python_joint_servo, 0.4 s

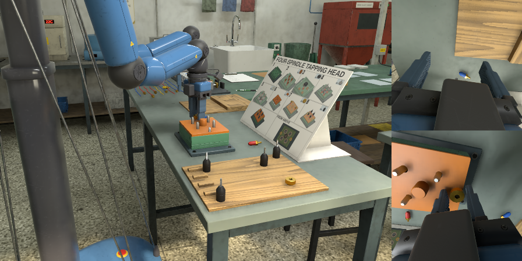R joints -42 9 93 0 -101 -164, 386 57 82, 0 0 -100, -43 90 0, 34. L joints 22 5 103 0 -108 67, 432 361 115, 0 0 -100, 100 -2 0, 94. Torso joints 770. Base. Camera 126 -1031 415, 22 92 -33, 97 -23 0
right.servo_j([-0.727, 0.150, 1.615, 0.002, -1.763, -2.858])
right.gripper.move(0.034)
left.servo_j([0.391, 0.084, 1.802, -0.002, -1.888, 1.161])
left.gripper.move(0.094)
torso.move(0.770)
base.move(0.000, 0.000, 0.000)

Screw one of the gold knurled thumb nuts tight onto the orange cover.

right.servo_j([-0.726, 0.151, 1.612, 0.002, -1.762, -2.857])
right.gripper.move(0.000)
